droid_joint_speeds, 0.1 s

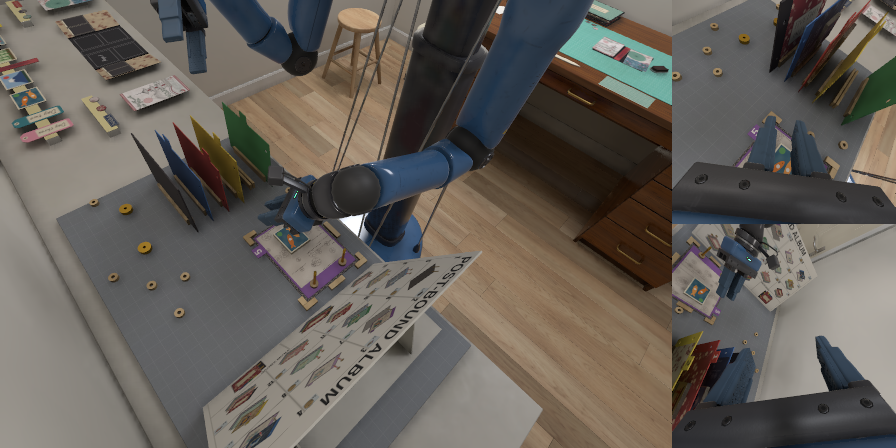R joints 23 6 139 68 -107 64, 450 -158 363, 47 77 -45, 39 28 88, 75. L joints -5 -7 116 39 -83 131, 452 42 129, 31 -65 -69, -87 -49 8, 22. Torso joints 717. Base. Camera 651 390 670, -43 -37 -82, -74 67 8

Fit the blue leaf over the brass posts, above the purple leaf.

[0.00, 0.00, 0.00, 0.00, 0.00, 0.00, 0.20, -0.24, 0.65, -0.90, 0.65, 0.04, -0.73, 0.77, 0.000, 0.000, 0.000, 0.00]
